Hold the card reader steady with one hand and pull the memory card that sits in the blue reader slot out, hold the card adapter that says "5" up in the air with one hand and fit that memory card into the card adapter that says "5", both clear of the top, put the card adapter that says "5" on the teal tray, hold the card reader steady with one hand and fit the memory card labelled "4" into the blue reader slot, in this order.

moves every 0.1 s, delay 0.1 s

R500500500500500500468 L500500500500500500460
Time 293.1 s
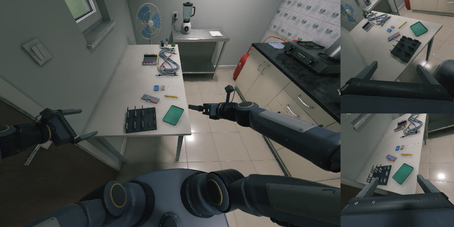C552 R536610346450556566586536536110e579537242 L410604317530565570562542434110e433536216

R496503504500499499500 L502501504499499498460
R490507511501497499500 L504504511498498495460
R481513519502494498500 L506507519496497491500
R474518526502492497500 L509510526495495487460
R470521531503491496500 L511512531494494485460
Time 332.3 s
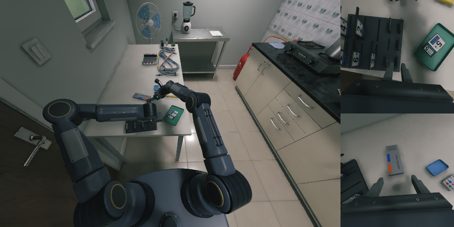C552 R463666420433568530541500591078e532595336 L473660354495593537599500514020e404583310

hold
hold
hold
R501499499
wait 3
R494495501501501502510
R485491504502503504500
R475490507504504507500
R469492510505506508500
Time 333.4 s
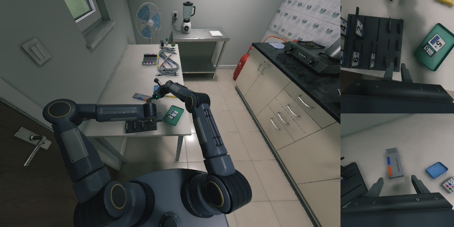C552 R458663422431565533543500590078e529597336 L473660354495593537599500514020e404583310

R469499510504506509500
R471504509504505508500
R479507507503504506500
R486505504503503504500
R494502501
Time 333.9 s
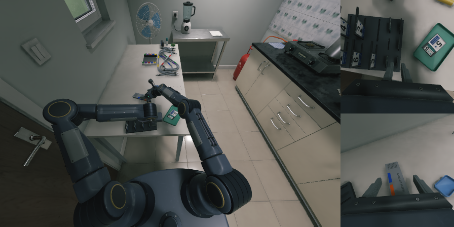C552 R444665427427553543551500586088e522609336 L473660354495593537599500514020e404583310

hold
R500499499500500501500
hold
hold
hold
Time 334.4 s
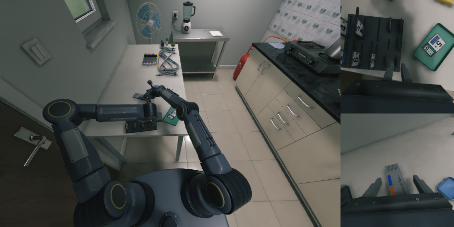C552 R443665428426551544551500586088e521610336 L473660354495593537599500514020e404583310

R501507498 L501507501
R501515498 L500514503500501500500
R500517499 L500515505e500514506
R500513499500500500460 L500512504500500500480
R501508499500500500460 L500507502
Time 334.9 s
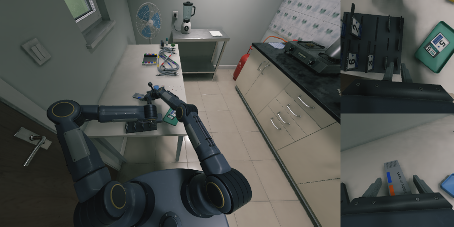C552 R443671427426551544551500586088e520616335 L473665355495593537599500513020e404587312

R502503499500500500460 L501503501
R501500498500501500460
R501500498500501500460
R501499498500500500490 L500499499
R501499498500499500490
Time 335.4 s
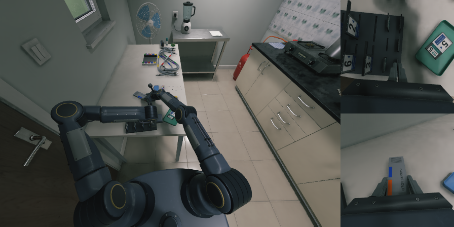C552 R443673428427552544552500585055e520617335 L473667356495593537599500513002e405588312

R501499498500500500490
hold
hold
hold
hold
R501488498 L501488499
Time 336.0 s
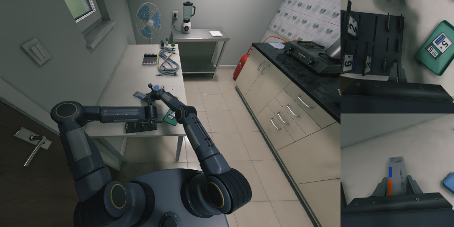C552 R443673428427552544552500585055e520617335 L472667356495593537599500513002e404588312

R502476498500500501500 L500476500501500500500
R507464500497501504500 L497468506503498497500
R514462500494502507500 L493468515505495492500e485492485
R521463501491504510500 L489476523507493489500e479501485
R525466502489505512500 L486486527508492487500
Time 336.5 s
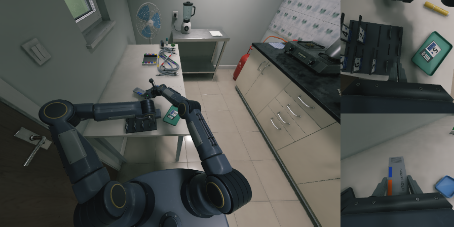C552 R447658428424549543554509584055e528603337 L470654361500591542598492518002e399582306

R525469502488505512500 L486491529509492486500
R522472501489504511500 L486491529510491485500
R516479501492503508500 L486491528510491486500
R512485501495502506500 L485491528510491486500e483517491
R506492499 L486491528509492486500e485520493
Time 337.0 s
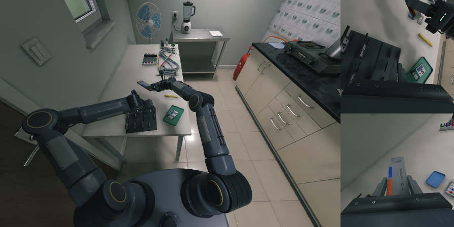C552 R458645429419542541556535575055e537596337 L462649377515581557588463529002e389589299

R502497499 L486491528509492486500
L485490528510491486500
L484490528510491486500
L485490527509491486500
R501499498500500501500 L485490528509491486500
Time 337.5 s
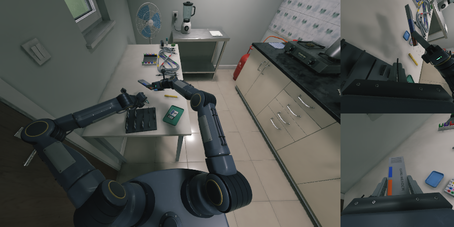C552 R458644429419542540556536575055e538595337 L454644392524564573569436534002e383599296

L485489528510491486500e495529500
L484489528510491486500e496534501
R501498499500500500500 L483490528510491486500
L484490528510491486500
L486491527509492487500
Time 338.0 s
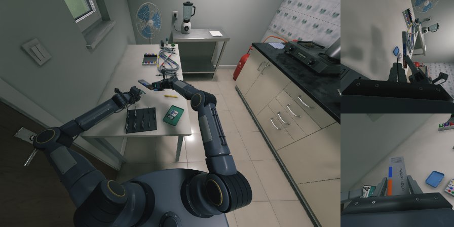C552 R459644429418541540556536575055e538596337 L445639408525544586544415530002e381615297

L489492525508493489500
L497497521505495493500
L506502516503498497500
L507502509
hold
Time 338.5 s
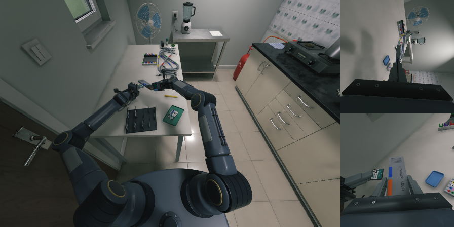C552 R459644429418541540556537575055e538595337 L443638420523532592528407525002e386625301

hold
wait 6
L501498499
hold
hold
hold
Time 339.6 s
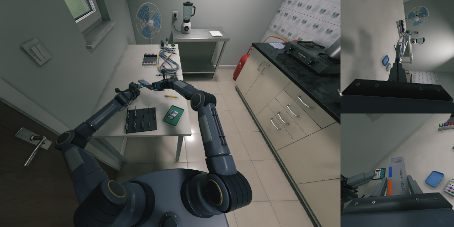C552 R459644429418541540555537575055e538595337 L443638420523531592529407524002e386625301

L504500502500499500500
L506501504
L506502505
L505501504
hold
hold
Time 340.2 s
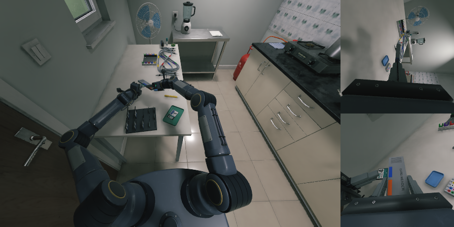C552 R459644429418541541556536575055e538595337 L445639423522532592528407525002e388626303

hold
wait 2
L502500501
L503501503
L505502504
R500499498 L505502505
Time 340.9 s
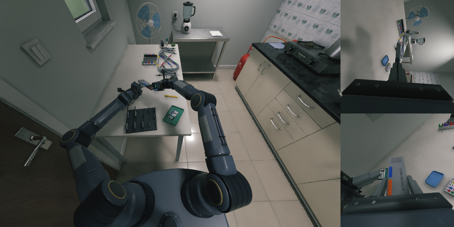C552 R459644429418541541556537575055e538595337 L446640424522532592528407525002e390626305

R500498497 L506502506
R499498496500498501500 L507502506
R498497495 L507501506500501500500
R495497493500496502500 L506502505
R493495490 L505501504
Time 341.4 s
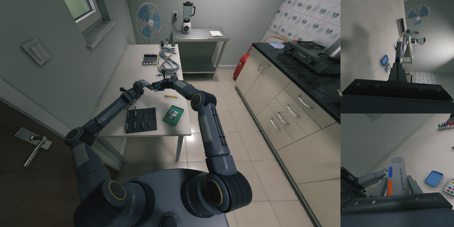C552 R459644430419541541556536574055e538595337 L448641427523532592529407525002e392627307

R492495489500495503500 L506502504
R492495489 L506501504500501499500
L505502504
R494498492500496501500 L503501502500500499500
R496499495500497501500 L501501500
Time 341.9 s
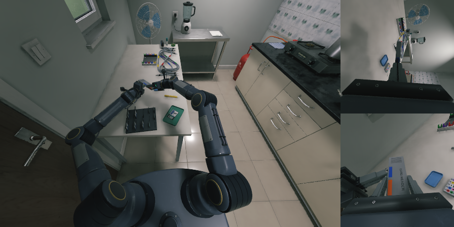C552 R459644429419541541556536574055e538595337 L449641427523531592528407524002e392627307

R499500497500499500500 L500500499500500500500
R501500499500500500500 L500499498500500500500
hold
R502500500500501500500
hold
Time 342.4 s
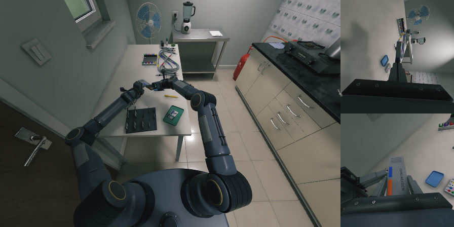C552 R459644429419542541556537575055e538595337 L448642427522532592528407525002e392627307

hold
R501499499500500500500
L501498499501500500518
R500499499
R500499498 L501499499500500500500
hold
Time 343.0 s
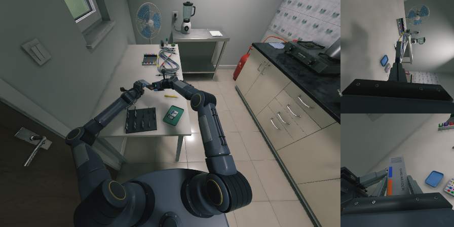C552 R459644429418541540556537575055e538595337 L448641427522531592528407524002e392627307

hold
hold
L500499498
L499497492
R500499499501500500500 L497494487
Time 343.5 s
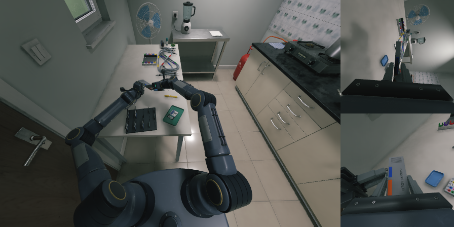C552 R458644429419542540556537574055e538595337 L448641426522531592528407525020e391627306

R499504497503499498500 L493492484
R498510495505497496500 L490490482
R495516493507496494500 L489483477
R494521492509495491500 L489476472
R493523492510494490500 L492473471
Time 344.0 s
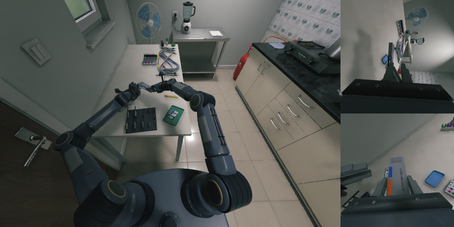C552 R456651427421545540554523581055e536597337 L443634415522531592528407524020e383623298

R493525492511494490500 L494473474
R494527492511494490500 L496479481
R495528492510495491500 L498485487
R497528495506497494500 L500492493
R499527498
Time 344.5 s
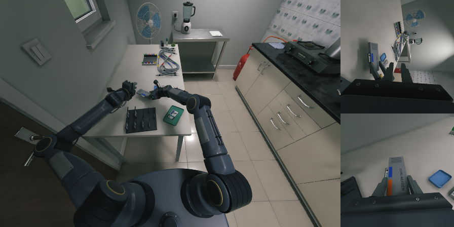C552 R453666424425552541548500588055e533603338 L441624406522531592528407525020e378616292

R501521499
R502513499
R501504499
R501501498500500500523
hold
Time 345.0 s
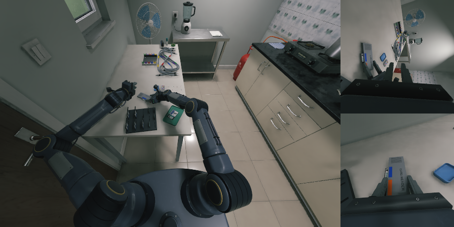C552 R453673424425552541548500588055e533608339 L440624406522531592528407525020e378616292

R501499499
hold
hold
hold
hold
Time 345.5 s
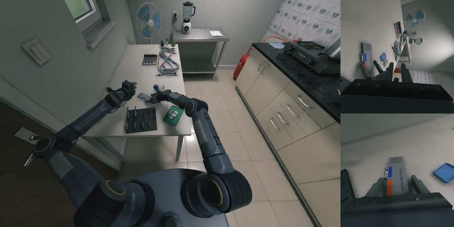C552 R453673424425552541548500588078e533608338 L440624406522531592528407525020e378616292

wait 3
R501490499
R502481498
R508474494
R515470491
R523469487
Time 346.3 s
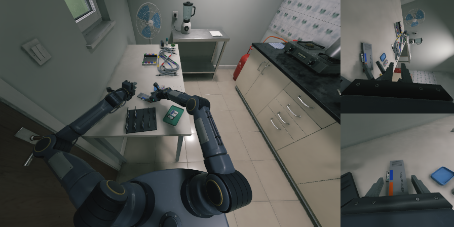C552 R455665423425552542548499588078e537598338 L441624406522531592528407525020e378616292

R528470485
R527473485
R523478487
R517483489
R512488493
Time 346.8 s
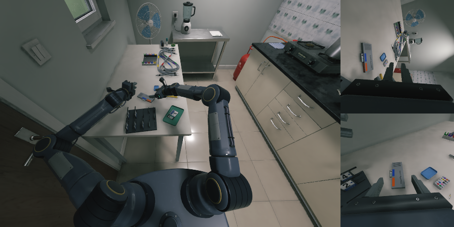C552 R468651416425552542548499587078e551583334 L440624406522531592528407525020e378616292

R506494496
hold
hold
hold
hold
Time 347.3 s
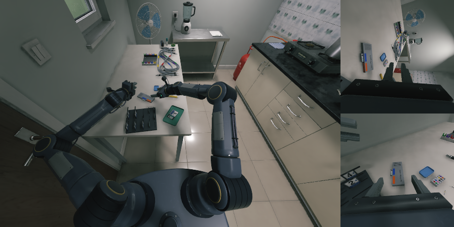C552 R470649415425552541548500588078e553581333 L440624406522531592528407525020e378616292

hold
hold
hold
hold
hold
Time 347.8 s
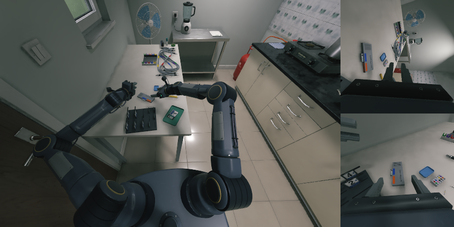C552 R470649415425552541548500588078e553581333 L440624406522531592528407525020e378616292

done
